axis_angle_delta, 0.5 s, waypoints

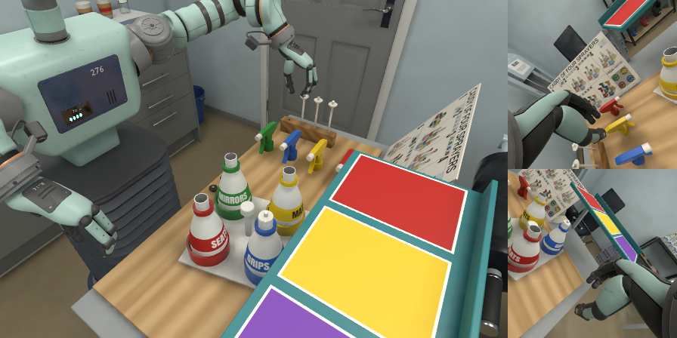R 454 -231 254, 0 0 -100, 97 26 0, 38, tips 13 14 105, 20 64 105, 5 65 106. L 478 324 259, 0 -1 -100, -98 -22 0, 17, tips 13 -25 105, 20 -54 105, 5 -54 105. Base. Camera 792 -306 607, -44 61 -66, 82 57 -2

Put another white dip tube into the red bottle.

right position: 0.0 0.0 0.0; rotation: -0.95 -0.10 -0.28 0.1; gripper: 3.8; thumb: 0.0 0.0 0.0; index: 0.0 0.0 0.0; middle: 0.0 0.0 0.0
left position: -5.4 14.9 -4.3; rotation: 0.01 0.02 1.00 21.5; gripper: 1.7; thumb: 0.0 -0.1 0.0; middle: 0.0 0.0 0.0
base: 0.0 0.0 0.0
